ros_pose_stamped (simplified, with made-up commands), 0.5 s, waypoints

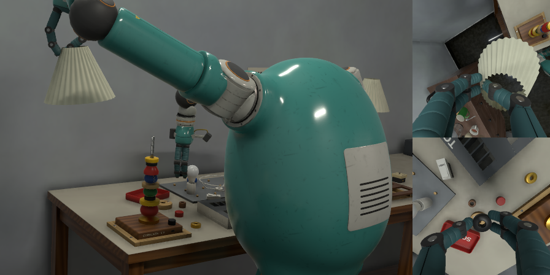R 465 -53 126, 1 0 -100, -65 76 0, 24, tips 0 -21 145, 12 19 147, -12 21 147. L 391 423 502, 13 17 -98, -61 -76 -22, 0, tips 0 8 145, 12 -6 147, -12 -6 147. Base. Camera -885 1181 601, 70 -69 -19, -69 -72 7
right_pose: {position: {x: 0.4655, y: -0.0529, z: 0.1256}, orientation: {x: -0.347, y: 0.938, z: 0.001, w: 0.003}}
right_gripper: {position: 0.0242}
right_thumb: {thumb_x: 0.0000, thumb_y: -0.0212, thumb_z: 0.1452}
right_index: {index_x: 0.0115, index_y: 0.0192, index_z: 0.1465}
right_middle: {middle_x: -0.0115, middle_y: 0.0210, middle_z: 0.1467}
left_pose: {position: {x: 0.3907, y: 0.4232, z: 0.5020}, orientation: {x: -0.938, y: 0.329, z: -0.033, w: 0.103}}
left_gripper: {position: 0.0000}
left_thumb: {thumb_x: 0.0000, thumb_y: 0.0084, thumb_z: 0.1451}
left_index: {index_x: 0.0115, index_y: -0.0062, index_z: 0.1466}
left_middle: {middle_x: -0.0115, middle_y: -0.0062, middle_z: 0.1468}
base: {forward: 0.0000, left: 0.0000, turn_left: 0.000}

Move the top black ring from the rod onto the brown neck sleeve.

right_pose: {position: {x: 0.4774, y: -0.0779, z: 0.0607}, orientation: {x: -0.297, y: 0.955, z: 0.001, w: 0.003}}
right_gripper: {position: 0.0094}
right_thumb: {thumb_x: 0.0000, thumb_y: -0.0153, thumb_z: 0.1435}
right_index: {index_x: 0.0115, index_y: 0.0154, index_z: 0.1457}
right_middle: {middle_x: -0.0115, middle_y: 0.0158, middle_z: 0.1456}
left_pose: {position: {x: 0.3905, y: 0.4237, z: 0.5022}, orientation: {x: -0.938, y: 0.329, z: -0.033, w: 0.103}}
left_thumb: {thumb_x: 0.0000, thumb_y: 0.0024, thumb_z: 0.1431}
left_index: {index_x: 0.0115, index_y: -0.0004, index_z: 0.1440}
left_middle: {middle_x: -0.0115, middle_y: 0.0008, middle_z: 0.1438}
base: {forward: -0.0001, left: 0.0000, turn_left: 0.000}
